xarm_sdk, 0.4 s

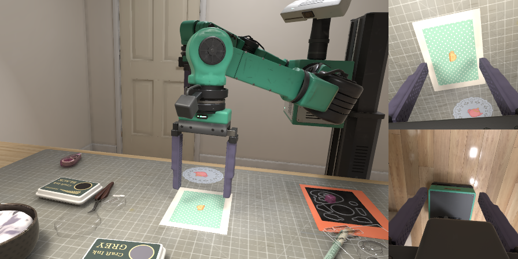R 497 22 896, 0 0 -100, 0 -100 0, 80. L 346 614 804, 0 0 -100, 99 -10 0, 80. Camera 282 1062 1017, 17 -96 -24, -98 -19 4
right.set_servo_cartesian([496.5, 21.8, 895.9, 179.9, 0.1, 0.0])
right.set_gripper_position(850)
left.set_servo_cartesian([346.1, 614.3, 804.2, 179.9, -0.1, 84.2])
left.set_gripper_position(850)

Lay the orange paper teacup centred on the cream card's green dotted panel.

right.set_servo_cartesian([496.4, 21.4, 896.0, 179.9, 0.1, 0.0])
left.set_servo_cartesian([335.7, 599.7, 858.3, 180.0, -0.1, 84.2])
